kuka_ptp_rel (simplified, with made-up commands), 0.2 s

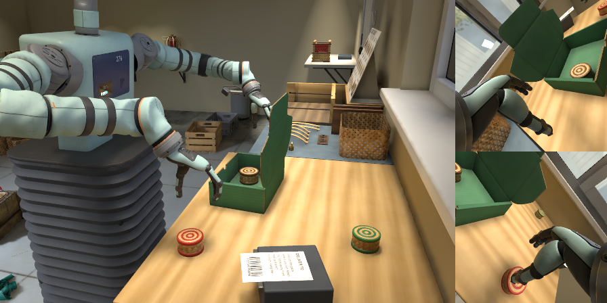R joints 51 84 -58 131 63 -68 85, 442 -262 914, 0 0 -100, 99 14 0, 68, tips 13 -1 105, 18 80 105, 3 80 105. L joints 44 69 -41 116 75 -55 35, 506 203 936, 14 -10 -98, -80 58 -18, 76, tips 13 5 104, 18 -84 105, 3 -83 105. Torso joints 246. Base. Camera 702 -930 1279, -25 90 -35, 96 26 -2

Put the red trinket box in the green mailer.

R: PTP_REL {A1 -3.30, A2 6.65, A3 0.79, A4 -1.31, A5 0.29, A6 10.17, A7 -8.49}
R: GRIP(68.2)
L: PTP_REL {A1 0.03, A2 -0.05, A3 -0.03, A4 -0.14, A5 0.07, A6 0.04, A7 -0.13}
L: GRIP(75.6)
